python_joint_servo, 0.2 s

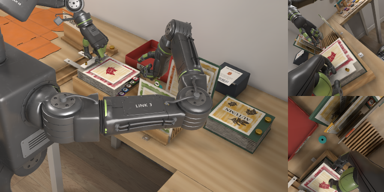R joints 89 46 -76 91 108 -86 132, 502 -122 936, -5 88 -47, 3 -47 -88, 25, tips 15 27 125, 24 67 126, 7 67 125, -10 40 66, -22 39 60. L joints 103 40 -104 95 125 -55 -46, 465 76 885, 1 0 -100, 1 100 0, 9, tips 17 -30 107, 18 -62 109, 6 -45 62, -10 -42 56, -22 -42 51. Torso joints 300. Base. Camera -381 -715 1632, 66 43 -62, 59 -80 7
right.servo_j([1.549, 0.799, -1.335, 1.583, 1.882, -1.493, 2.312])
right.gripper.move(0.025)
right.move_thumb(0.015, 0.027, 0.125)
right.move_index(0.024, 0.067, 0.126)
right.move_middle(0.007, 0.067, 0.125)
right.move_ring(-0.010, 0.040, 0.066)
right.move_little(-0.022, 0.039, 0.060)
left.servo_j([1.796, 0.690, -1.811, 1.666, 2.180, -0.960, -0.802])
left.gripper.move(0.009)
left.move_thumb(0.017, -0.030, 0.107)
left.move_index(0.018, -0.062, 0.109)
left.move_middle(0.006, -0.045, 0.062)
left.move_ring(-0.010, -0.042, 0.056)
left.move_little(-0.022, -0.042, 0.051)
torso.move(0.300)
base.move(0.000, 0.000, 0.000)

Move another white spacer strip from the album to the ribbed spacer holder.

right.servo_j([1.541, 0.803, -1.336, 1.590, 1.876, -1.484, 2.319])
right.move_thumb(0.015, 0.026, 0.125)
right.move_little(-0.021, 0.039, 0.060)
left.gripper.move(0.000)
left.move_thumb(0.017, -0.036, 0.104)
left.move_index(0.019, -0.055, 0.105)
left.move_middle(0.006, -0.044, 0.063)
left.move_little(-0.021, -0.041, 0.052)
